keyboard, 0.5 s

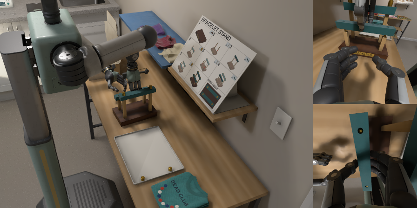R -100 974 1362, 2 100 -5, 44 -5 -90, 24, tips 0 -23 144, 23 19 146, 0 19 146, -23 19 146. L -184 1023 1459, 56 26 -79, -82 0 -58, 36, tips 0 28 144, 23 -26 147, 0 -26 146, -23 -26 146. Base. Camera 1113, 2 61 79, 100 -3 0

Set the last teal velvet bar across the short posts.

R> f12 x15
